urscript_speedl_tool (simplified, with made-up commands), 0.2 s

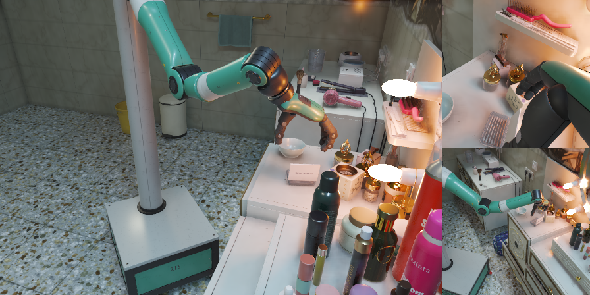R 224 426 851, 2 97 24, 99 1 -13, 103, tips 21 -4 153, 30 120 155, 6 120 154. Camera 577, 0 47 88, 100 0 0

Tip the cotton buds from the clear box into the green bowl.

speedl(in_tool([0.017, 0.040, 0.044, 0.05, 0.06, -0.25]), a=5)
rq_move(33)
set_thumb([0.000, 0.000, 0.000])
set_index([0.000, 0.000, 0.000])
set_middle([0.000, 0.000, 0.000])
